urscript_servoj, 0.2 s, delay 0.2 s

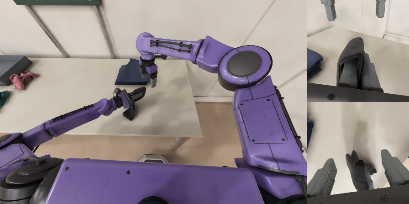R joints 116 -4 59 61 -23 -92 -48, 549 51 1047, 0 -1 -100, -78 -63 0, 80. L joints 30 68 122 123 -14 0 60, 504 108 983, 62 -77 -18, -78 -58 -24, 10. Torso joints 784. Base. Head 3 57. Camera 120 4 1486, 54 3 -84, 5 -100 0
servoj([2.0291, -0.0740, 1.0222, 1.0731, -0.3969, -1.6111, -0.8333]) # right
rq_move(38) # right
servoj([0.5318, 1.1879, 2.1238, 2.1386, -0.2500, 0.0001, 1.0506]) # left
rq_move(228) # left
set_torso([0.784])
set_base([0.000, 0.000, 0.0000])
set_head([0.0512, 0.9985])

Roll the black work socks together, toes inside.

servoj([0.5201, 1.1846, 2.1361, 2.1336, -0.3357, -0.0132, 0.9590]) # left
rq_move(241) # left
set_base([0.000, 0.000, -0.0004])
